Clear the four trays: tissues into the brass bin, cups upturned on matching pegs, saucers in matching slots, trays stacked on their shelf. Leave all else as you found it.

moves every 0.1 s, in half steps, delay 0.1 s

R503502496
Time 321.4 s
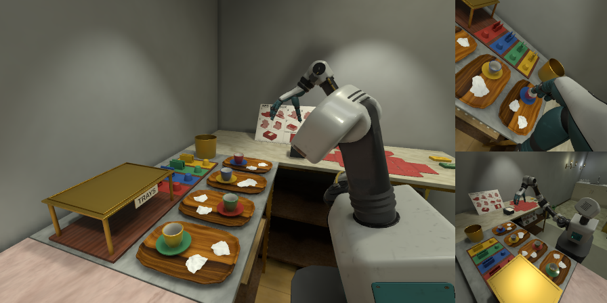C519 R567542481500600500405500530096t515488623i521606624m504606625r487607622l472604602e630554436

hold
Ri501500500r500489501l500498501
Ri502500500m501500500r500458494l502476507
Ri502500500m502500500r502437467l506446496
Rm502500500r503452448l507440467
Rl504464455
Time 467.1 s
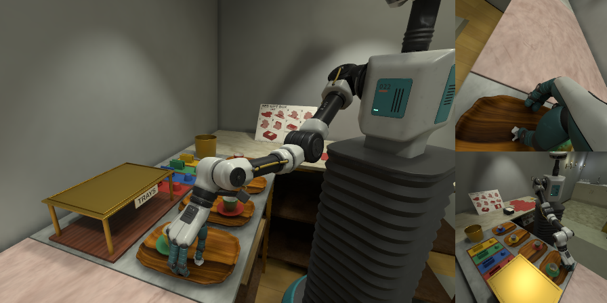C519 R482607348499600499443499418036t515521624i524572625m506572625r490540566l479539560e566551406

hold
hold
hold
hold
Ri499500500
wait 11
Ri499501500
hold
hold
hold
hold
hold
hold
hold
hold
hold
hold
Ri499502500
hold
Ri499502501
Ri500502501
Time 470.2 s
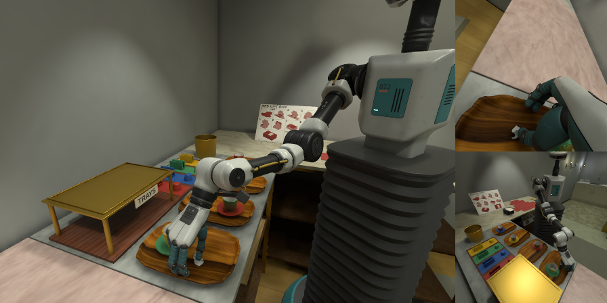C519 R482608348500600499443499418035t515522624i523572625m506572625r490540566l479539560e566551406

hold
hold
Ri500501500
hold
hold
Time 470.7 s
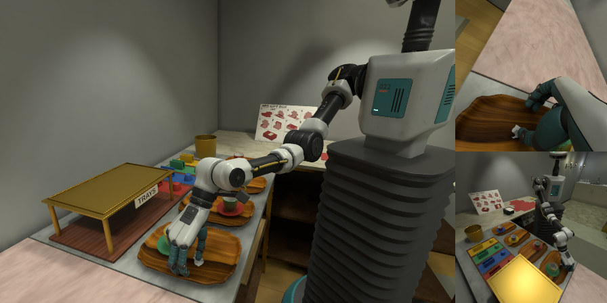C519 R482608348500600500443500418035t515522624i523571625m506572625r490540566l479539560e566551406

Ri501501500
hold
Ri501502500
hold
hold
Ri501502501
hold
hold
Ri500501500
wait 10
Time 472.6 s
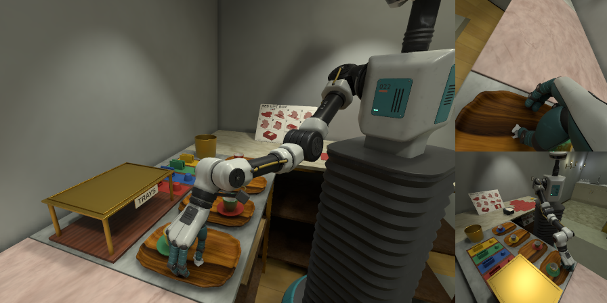C519 R482608348500600500443500418035t515522624i523572625m506572625r490540566l479539560e566550406

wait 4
R504492498
hold
hold
R504490500
hold
R504488500
hold
R504486500
hold
hold
R504484500
hold
R504482500
hold
hold
R504480500
hold
R504478500
hold
R502476500
hold
R502474500
hold
R502474500
R502472500
hold
R502470500
hold
hold
R500468500
hold
R500466500
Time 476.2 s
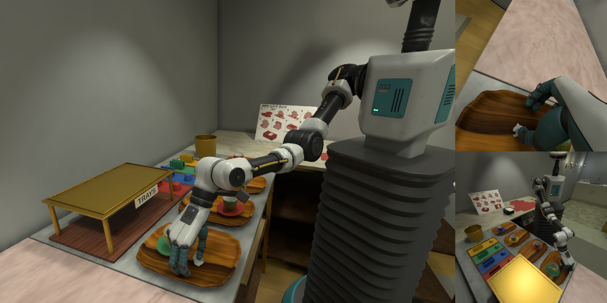C519 R483608349502600501444502417035t515522624i523573625m506573625r490540566l479539560e566550406

hold
hold
R498464498
R498464498
hold
R498462496
hold
R496462497
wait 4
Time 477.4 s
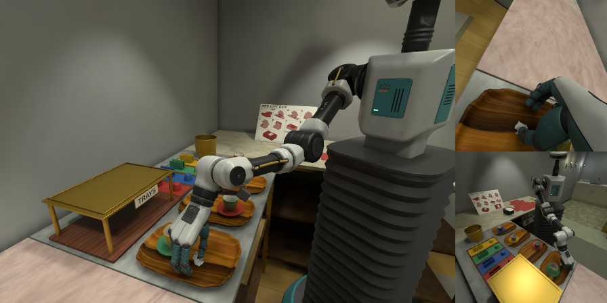C519 R484607349503600502444503417035t515523624i523573625m506573625r490540566l479539560e566551406

hold
hold
hold
hold
hold
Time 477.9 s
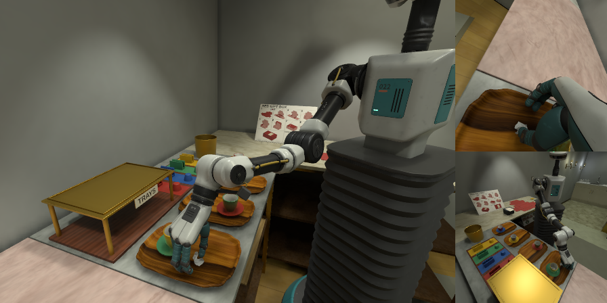C519 R484606350503600502444503417035t515523624i523573625m506573625r490540566l479539560e567552406

hold
hold
hold
hold
hold
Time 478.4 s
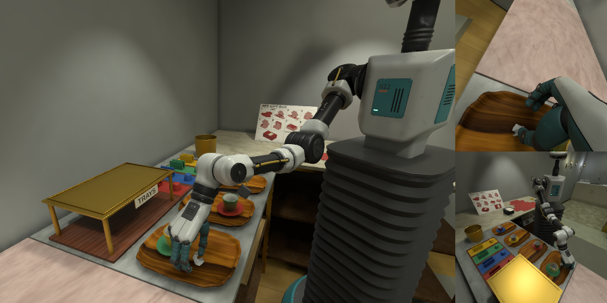C519 R484605349502600501444501417036t515522624i523572625m506572625r490540566l479539560e567552406

hold
hold
hold
hold
hold
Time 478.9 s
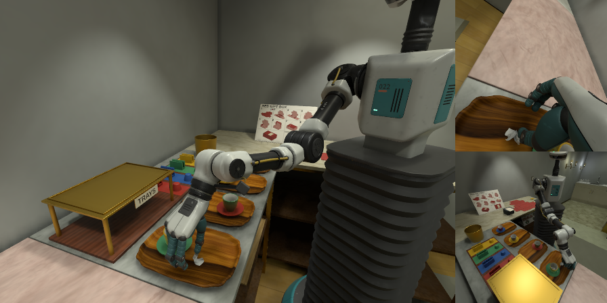C519 R482602348499600499444499417036t515522624i523573625m506572625r490540566l479539560e567551406

hold
hold
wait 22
Rt500499501i500501501
Rt500492502i499510502m499492496
Rt500480502i496521502m499475477
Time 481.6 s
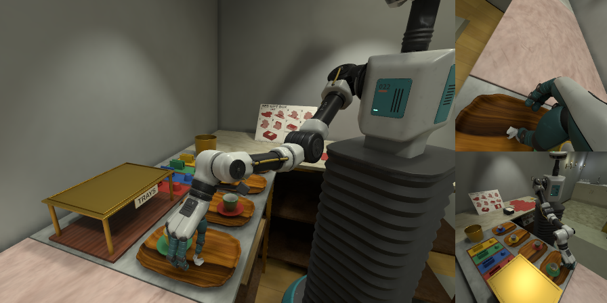C519 R482603349500600500444500417037t515521625i523574626m506572625r490540566l479539560e567552406

Rt500472499i494526498m500475462
Rt500474497i494522496m502483461
Ri494515496m502493473
Ri497506498m500497490
Rm500499493
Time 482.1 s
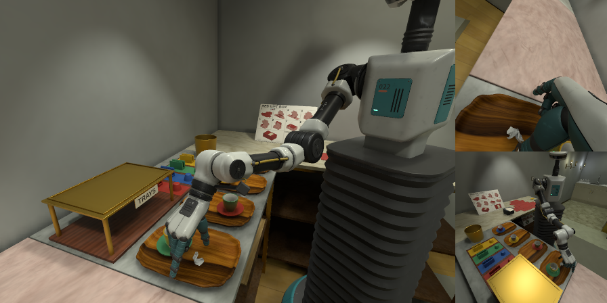C519 R482603349500600500444500417071t515489623i516605624m506545580r490540566l479539560e567552406

hold
hold
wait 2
Rt500513502i500486502
Rt500516502i500482502
R508500501t500514501i500485501
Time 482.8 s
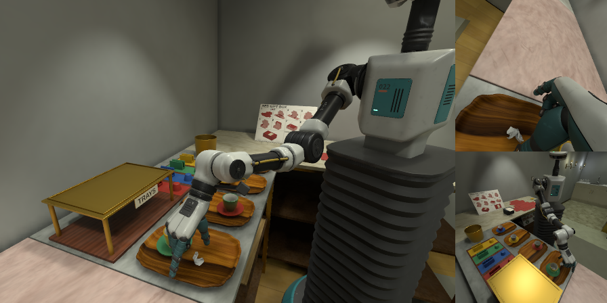C519 R482603349500600500444500417066t515491624i515601625m506544574r490540566l479539560e567552406

Rt500509500i500489500
Rt500509500i500489500
Rt500510500i500489500
Rt500509500i500488500
Rt500508500i500487500
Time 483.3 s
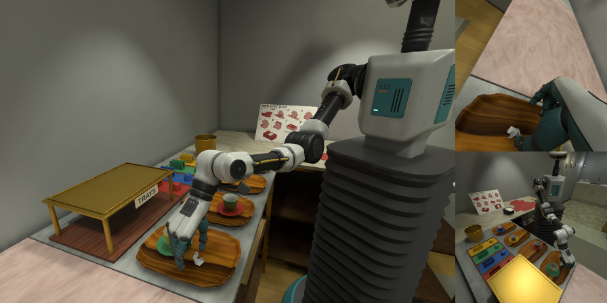C519 R482603349500600500444500417035t515511625i515578626m506544574r490540566l479539560e567552406

Rt500508500i500489500
Rt500510499
Rt500512499
Rt500507498i501491497l500500499
Rt500499500i500499500l499500500
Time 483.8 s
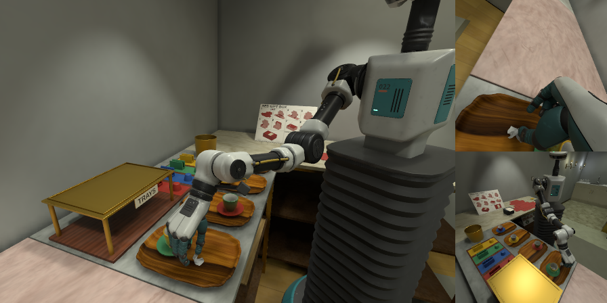C519 R482603349500600500444500417013t515526624i515564626m506544574r490540566l479539560e567552406

Rt500504499i500495499
Rt502518495i503485494m500500497r500501498l500501498
Rt500502501i500503501m500500501r500500501l501500500
Rm500500501r500500501
R506502501i498511503
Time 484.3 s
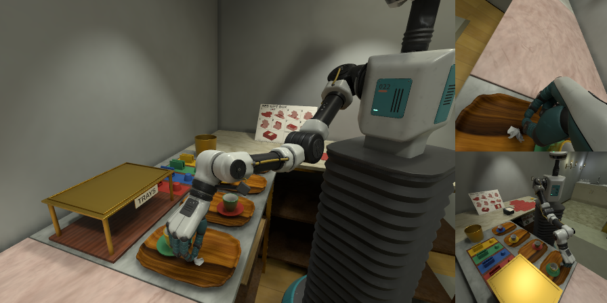C519 R482603349500600500444500417000t516538622i517552622m506544573r490540565l479539558e567552406

R508502503
R510502503
R510502503
R510502503
R508502503
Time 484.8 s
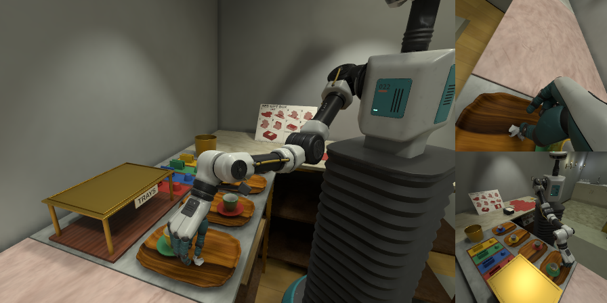C519 R483603349500600500444500417008t515530625i516563625m506544574r490540566l479539559e568553407

R508502503
R510502503
R510502503
R510504503
R508502503
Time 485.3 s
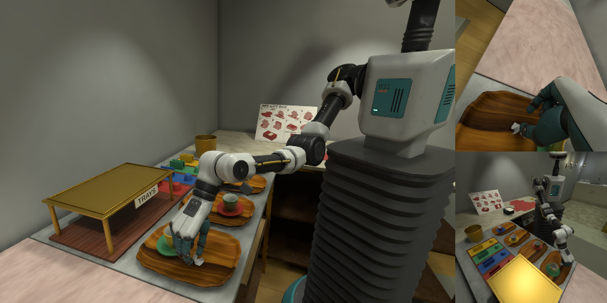C519 R484604350500600500444500417008t515530625i516563625m506544574r490540566l479539559e569555407

R508502503
R508502503
R510504503
R510502503
R510502503
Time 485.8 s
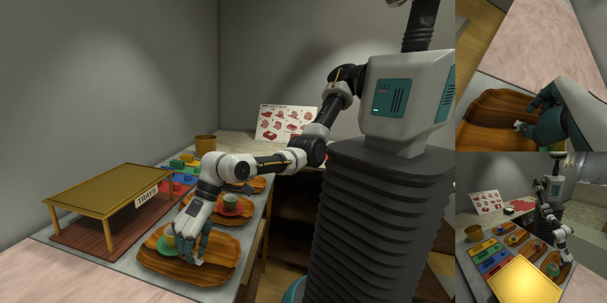C519 R485604351500600500444500417008t515530625i516563625m506544574r490540566l479539559e570556408

R510504503
R510504503
R510504503
R510502503
R508502503
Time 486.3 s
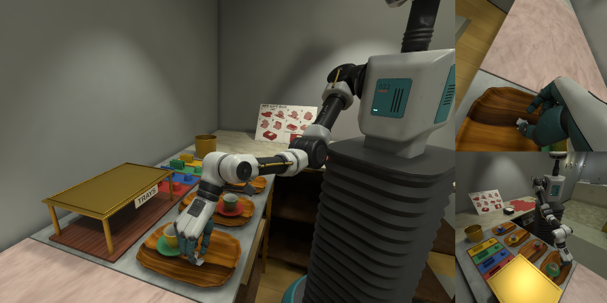C519 R486605352500600500444500417008t515530625i516563625m506544574r490540566l479539559e571557408

R508502503
R508502503
R511504505
R510506503
R508508503
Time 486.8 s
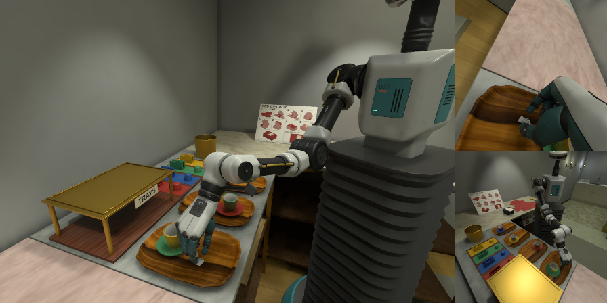C519 R487605352500600500444500417008t515530625i516563625m506544574r490540566l479539559e572559409

R508510501
R506512501
R506514501
R506514501
R506512499
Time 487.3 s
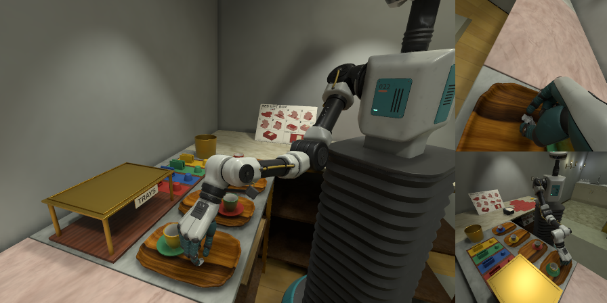C519 R488608353500600500444499417008t515530625i516563625m506544574r490540566l479539559e573559409

R504508500
hold
hold
Rt500507500i500495500
R504498500
Ri500495500
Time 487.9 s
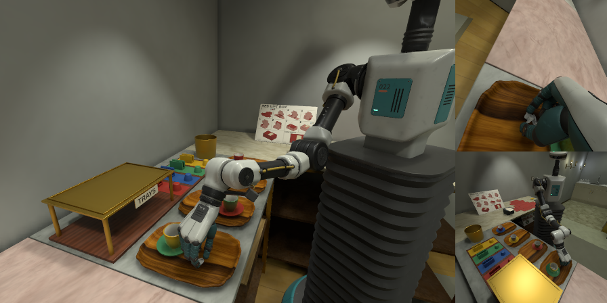C519 R488609353500600500444500417008t515531625i516562626m506544574r490540566l479539559e573559409

Rt500508499i501494500
Ri501493499
hold
hold
hold
Rt500507499
Rt500504499i500497499
Rt500508498i501492498m500500499r500500499l500500499
Rt501512496i502488496m500500497r500500497l500500497
Rt501514495i502486495
Rl501500497
hold
Ri502487496
hold
R504496500m500500497
Rt501513496
Rr500500497
hold
Rm500500497
R506496499
hold
hold
hold
Rm500500497r500500497
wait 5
Rm500500497
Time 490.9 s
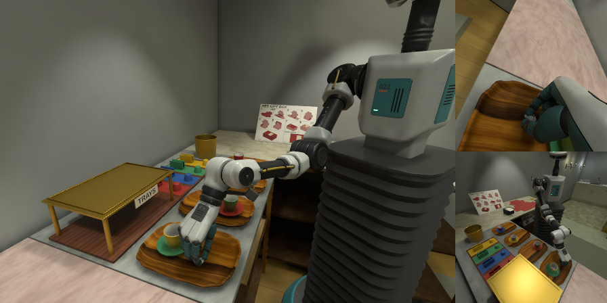C519 R488609353500600500444500417000t515537624i516557625m506544573r490541565l479539558e573560409

hold
hold
hold
Rl501500497
hold
Rr500500497
Rm500500497
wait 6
Rm500500497
hold
hold
hold
hold
Rm500500497r500500497
hold
hold
Rm500500497
hold
hold
Rm500500497
hold
hold
Rr500500497
hold
Rm500500497
hold
hold
Rl500500497
Rm500500497
hold
Rm500500497r500500497
hold
hold
Rm500500497
hold
hold
hold
Rm500500497
Rr500500497
hold
hold
Rm500500497l500500498
hold
hold
Rl500500498
Rm500500497
R504496500
hold
Rr500500497l500500498
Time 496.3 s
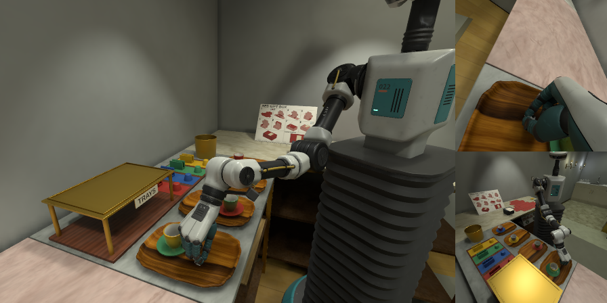C519 R488609353500600500444500417000t516540623i516554624m506546568r490541561l479540555e573560409

Rm500500497
R504494500
hold
hold
R504492500
hold
hold
hold
R502490500
hold
Rl500501498
R502488500m500500497
hold
hold
hold
R502486500
hold
hold
R502484500
hold
hold
R502482500
hold
hold
hold
R502480500
hold
hold
R502478500
hold
hold
hold
R502476500
hold
hold
R502474500
hold
hold
Rl500501498
R502472500
hold
hold
R502470500m500500497
hold
hold
R502468498
hold
R502466498
Rr500500497
hold
R502464498
hold
R502462498
hold
hold
R502460498
hold
R500458498
hold
hold
R500456498
hold
R500454498
hold
hold
R500452498
hold
R500450498
hold
hold
R500448498
hold
R500446498
hold
hold
R500444498
hold
hold
hold
R504498501500500500500
Rr500501497l500501498
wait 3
R504498501500504500500
R504498501500508500500
R504498501500512500500
R504498501500516500500
R504498501500520500500
R504498501500524500500
R504500500500528500500
R504500500500530500500
hold
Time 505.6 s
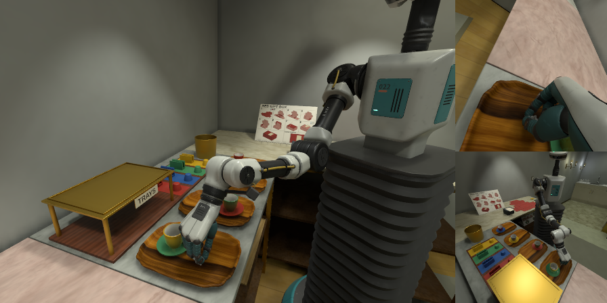C519 R489609353501600500443501418000t516541623i516554624m506546567r490542560l478541554e573560409

hold
R504498501500500500500
hold
hold
Ri501493498
Rl500501498
R504494500t502516494i503484494m500499498l500500498
R500484498500500502500t504528486i506473485
R498462496t505535480i507467479
R498428496i507466479
R496392500l500501498
R492358513500506500500
R486326532502512498500m500500498
R477298561503522494500
R504498501500500500500
Rr500501497
hold
hold
hold
R502480498500500502500t505532482i507469481
R498464496t503525488i505476487
R497460494499498504500t502520491i504480490
Rt502516493i503484493
Rt501514494i502486494
Rt501512495i502488495
Rt501510496i502489496
Rt501509497i502490497
Ri502491497
Rt501508497
hold
Ri501492497
hold
Rt501507498
hold
hold
R495460493
hold
hold
Rl500500498
hold
Rm500499498
R493460493497500504500
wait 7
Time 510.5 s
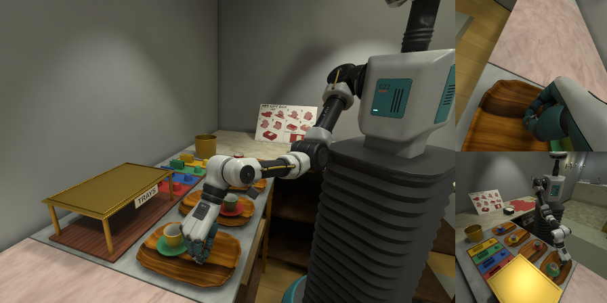C519 R489608354502600501443502418000t515541623i516554624m506547566r490543558l478542553e573560409

R493460491
hold
hold
hold
hold
hold
hold
hold
hold
hold
R491460491
hold
hold
hold
hold
R491460491
hold
hold
hold
hold
hold
hold
R491460491
hold
hold
hold
R491458491
Rm500499498
hold
hold
hold
hold
hold
hold
hold
hold
hold
hold
hold
hold
hold
hold
hold
hold
R491460491
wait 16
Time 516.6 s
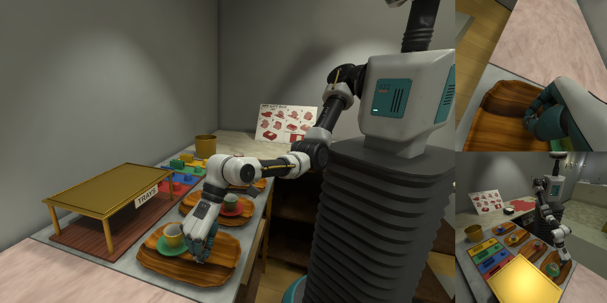C519 R490608354503600502443503418000t515541623i516554624m506546565r490543557l478542552e574560409

hold
hold
hold
hold
Rm500499498
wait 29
Rm500499498
hold
hold
hold
hold
hold
hold
hold
hold
hold
hold
hold
hold
hold
hold
hold
hold
hold
hold
hold
hold
hold
R489466491
hold
hold
R489464491
hold
hold
hold
hold
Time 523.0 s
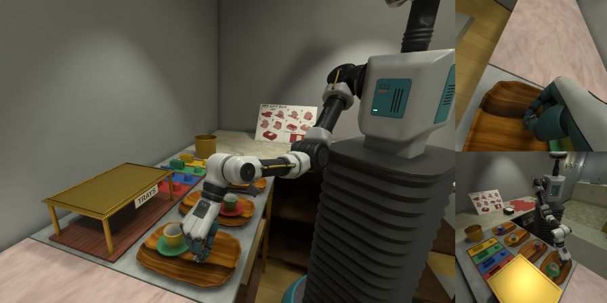C519 R490607354503600501443503418000t515541623i516554624m506546564r490543557l478542552e574560409

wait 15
R489464491
hold
hold
hold
hold
hold
hold
hold
hold
hold
hold
hold
hold
R489464491
hold
hold
hold
hold
hold
hold
hold
hold
hold
R489464491
hold
hold
hold
hold
hold
hold
hold
R489464491
hold
hold
hold
hold
hold
hold
R489464491
hold
hold
hold
hold
hold
R489462491
hold
hold
hold
hold
hold
hold
hold
hold
hold
hold
hold
hold
hold
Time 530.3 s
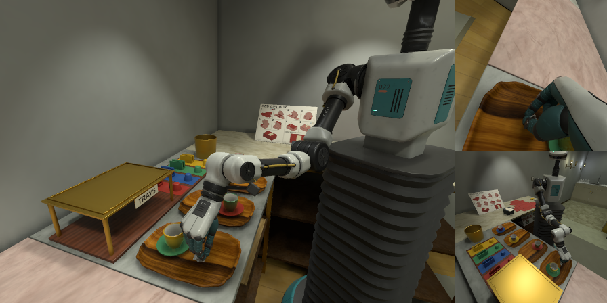C519 R490606354503600502443503418000t515541623i516554624m506545564r490543557l478542551e574560409

hold
hold
hold
hold
hold
R489462491
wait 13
R489462491
hold
hold
hold
hold
hold
hold
hold
hold
hold
R489462491
hold
hold
hold
hold
hold
hold
R489462491
hold
hold
hold
hold
hold
R489462491
hold
hold
hold
hold
hold
R489462491
hold
hold
hold
hold
hold
R489462491
hold
hold
hold
hold
hold
R489462491
hold
hold
hold
R498478496t501505498i501493498m500499500
R504492501t500498500i500501500m500498503r500499502l500499501
R506494501t500489501i499509501m500499508r500498506l500499504
Rt500486501i499512501m500499510r500498509l501498505
Rt500483501i498514501r500497509
Rt500481501i498516501
Rt500478501i498518501
Rt500475500i498521500
Rt500472500i498523500
Rt500470500i497525500
Rt501470500i498527499
Ri497528499
Rt502470500i498528499
Ri498527498
Rt503470500i498526498
hold
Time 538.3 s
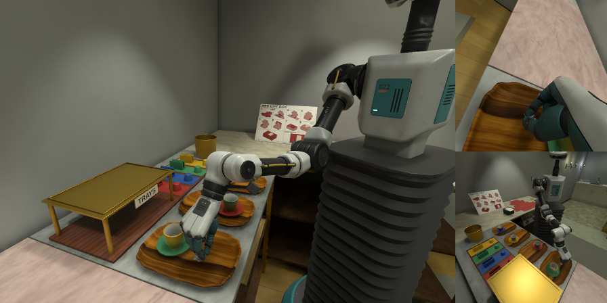C519 R490606354503600502444503418000t515540623i516555624m506545564r490542557l478542552e574560409

hold
Rt504469500m500499509
hold
Rt505469500
hold
Rt506469500
Rt502480501
Rt500485501m500499509
Rt500486501
Rt500487501i499526498
hold
hold
hold
hold
R508492503
hold
hold
hold
Ri499516501
Ri499513501
Ri499512501
Ri499511501
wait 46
Rl500499504
hold
hold
hold
hold
hold
hold
hold
hold
hold
hold
hold
hold
Rl500499503
hold
hold
hold
hold
Rr499501504
hold
Rm500501505
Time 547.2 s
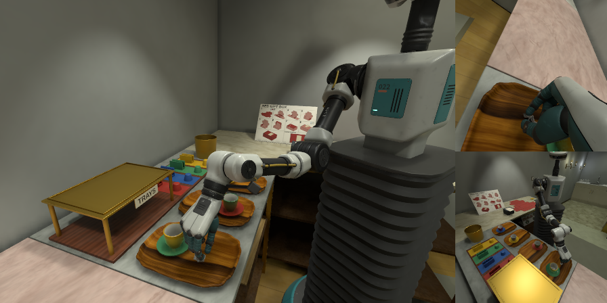C519 R490605354501600501444501417001t515535624i516559624m506543569r490540562l478540554e574560409

hold
R510496503
Ri499507501r500501504l500500502
hold
hold
Rr500500502
Rm500500502r500500502
Rm500500502
Rm500500502r500500502l500500502
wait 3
Rm500501502
hold
Rl500500502
Rr500501501
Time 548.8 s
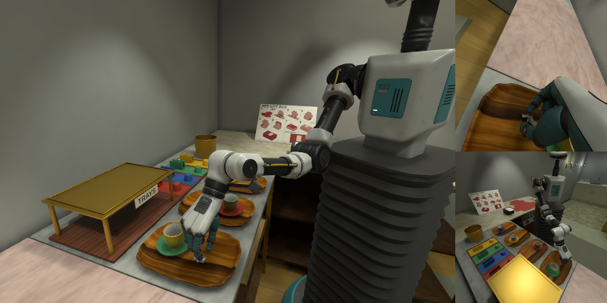C519 R490604354500600500443500418008t515530624i516564625m507543573r490540565l478539557e575561409

hold
hold
hold
Rl501500502
hold
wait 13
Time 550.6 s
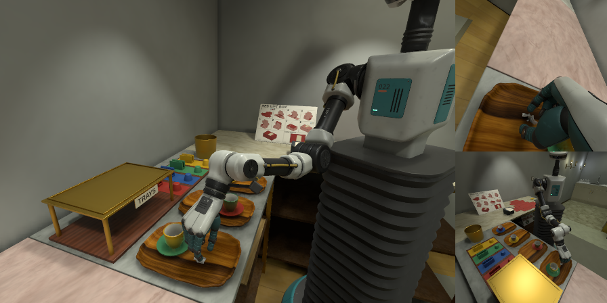C519 R490605354500600500443500418012t515528624i515566625m507544574r490540566l479539559e576562410

hold
hold
hold
hold
hold
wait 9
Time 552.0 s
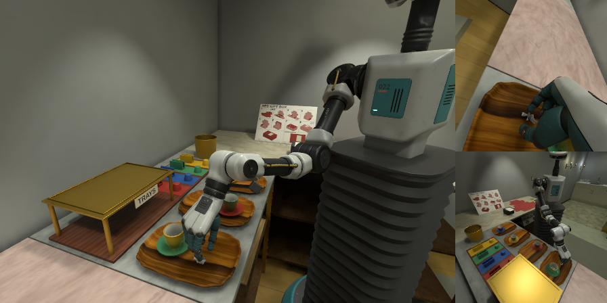C519 R490605355500600500443500418012t515528624i515566625m507544574r490540566l479539559e576562410

hold
hold
hold
hold
hold
hold
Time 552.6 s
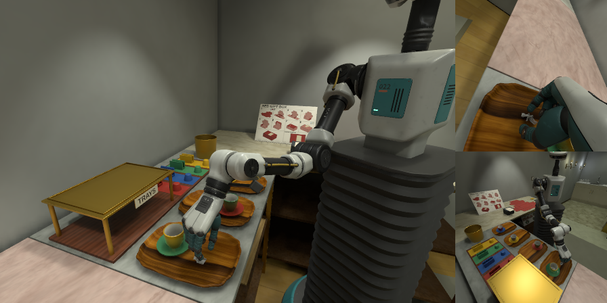C519 R490604354500600499443500418012t515528624i515566625m507544574r490540566l479539559e576562410

hold
hold
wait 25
R500500498
R496500497
R487502496
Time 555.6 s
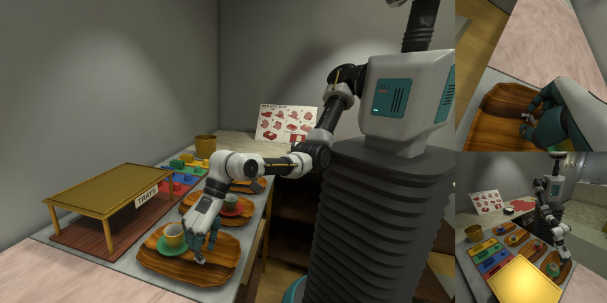C519 R490605354500600500443500418012t515528624i515566625m507544574r490540566l479539559e575561410

R483504494
R491514495
R500520496
R504518498
R506518499
